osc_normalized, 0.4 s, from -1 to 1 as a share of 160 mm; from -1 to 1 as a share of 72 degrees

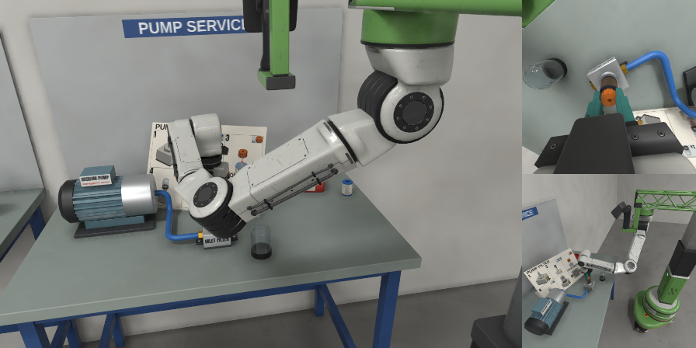R 712 321 977, 0 0 -100, 32 95 0, 26. Base. Camera -266 331 1508, 90 -14 -42, -16 -99 -3

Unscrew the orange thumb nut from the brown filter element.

[0.000, 0.000, 0.000, 0.000, 0.000, 0.019, 0.15, 0.000, 0.000, 0.000]
